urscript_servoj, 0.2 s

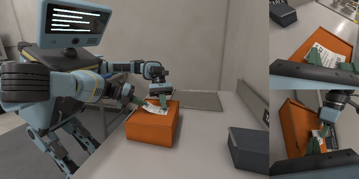R joints 136 26 -110 125 -155 65 20, 544 2 112, 79 39 -48, 51 2 86, 0. L joints 117 32 -84 90 -87 41 -10, 637 12 101, 34 -71 -62, -90 -44 1, 0. Torso joints 314. Base. Camera 765 -569 376, -40 87 -30, 91 40 -8
servoj([2.3787, 0.4475, -1.9258, 2.1834, -2.7044, 1.1351, 0.3552]) # right
rq_move(255) # right
servoj([2.0452, 0.5582, -1.4742, 1.5680, -1.5149, 0.7148, -0.1737]) # left
rq_move(255) # left
set_torso([0.314])
set_base([0.000, 0.000, 0.0000])

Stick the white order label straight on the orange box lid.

servoj([2.3780, 0.4481, -1.9260, 2.1809, -2.7043, 1.1318, 0.3541]) # right
rq_move(227) # right
servoj([2.0282, 0.5573, -1.4783, 1.5632, -1.5225, 0.7030, -0.1822]) # left
rq_move(254) # left
